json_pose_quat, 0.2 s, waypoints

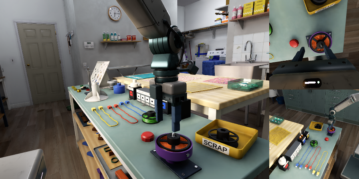R 521 66 109, 0 0 -100, 5 -100 0, 68. Base. Camera 291 -290 300, 35 91 -21, 93 -37 -6
{"arm": {"position": [0.521, 0.066, 0.109], "rotation": [0.000, 1.000, 0.025, 0.002], "gripper": 0.068}, "base": [0.000, 0.000, 0.000]}

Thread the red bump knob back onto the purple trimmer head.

{"arm": {"position": [0.516, 0.123, 0.110], "rotation": [0.000, 0.999, -0.036, 0.002]}}
